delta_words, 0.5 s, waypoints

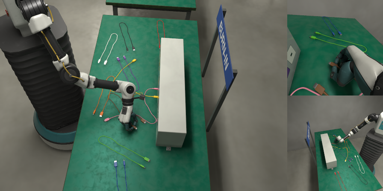R -13 1326 712, 40 88 -25, -53 0 -85, 1, tips 18 34 107, 18 57 108, 7 43 68, -10 40 61, -21 40 55. Base. Camera 1344, 3 82 57, 100 -3 0

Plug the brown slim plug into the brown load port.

R left 44 down 8 near 101 ccw 4 close 1t502512493i503487492m500501495r500501496l500501496 B500500500
